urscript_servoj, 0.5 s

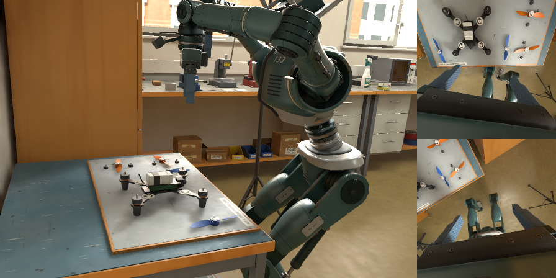R joints 139 32 -98 104 -46 98 -108, 338 -100 1101, 0 0 -100, 0 -100 0, 110. L joints 126 52 -106 106 -66 97 -128, 417 240 1000, 0 0 -100, 0 -100 0, 110. Torso joints 273. Base. Camera 488 1232 1138, -13 -96 -25, -99 12 5
servoj([2.4256, 0.5577, -1.7163, 1.8073, -0.7954, 1.7108, -1.8888]) # right
rq_move(0) # right
servoj([2.2013, 0.9113, -1.8509, 1.8460, -1.1467, 1.6869, -2.2318]) # left
rq_move(0) # left
set_torso([0.273])
set_base([0.000, 0.000, 0.0000])

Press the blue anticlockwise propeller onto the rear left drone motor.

servoj([2.0469, 0.8202, -1.9101, 1.8779, -1.2633, 1.4933, -2.0568]) # left
rq_move(138) # left
